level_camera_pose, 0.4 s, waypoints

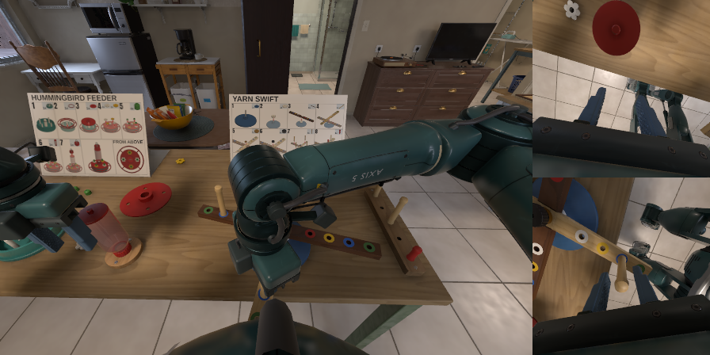R -4 342 153, 0 100 1, 47 1 -88, 36. L -340 312 195, 0 100 0, 100 0 6, 48. Base. Camera 1354, 0 64 77, 100 0 0
R499586288500600501547501412036 L415578299500600500600500506048 B500500500

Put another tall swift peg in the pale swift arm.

R502568291
